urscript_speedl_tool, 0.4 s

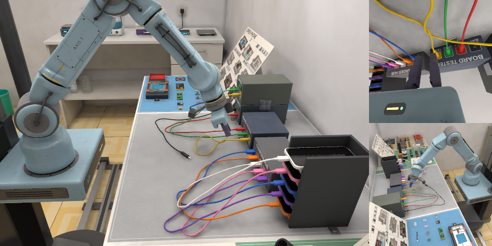R 139 458 786, 42 91 -4, 11 0 99, 17. Base. Camera 532, 0 48 87, 100 0 0

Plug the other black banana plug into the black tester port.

speedl(in_tool([0.106, -0.038, -0.044, 0.28, 0.00, 0.58]), a=5)
rq_move(193)
set_base([0.000, 0.000, 0.000])
